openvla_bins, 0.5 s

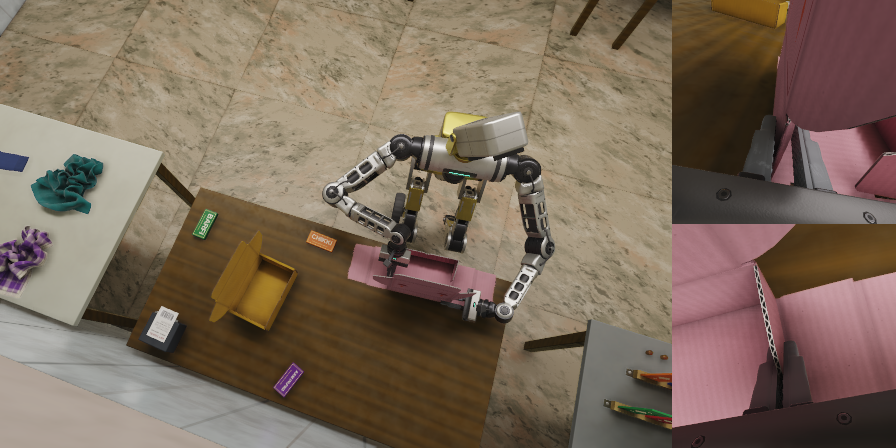R 211 190 1652, -8 74 67, -96 -23 14, 2. L 406 281 1590, -91 -17 37, 29 -91 30, 16. Base. Camera 2440, -6 -33 -94

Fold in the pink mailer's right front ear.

128 128 128 128 128 128 0 150 128 123 101 136 120 78 128 128 128
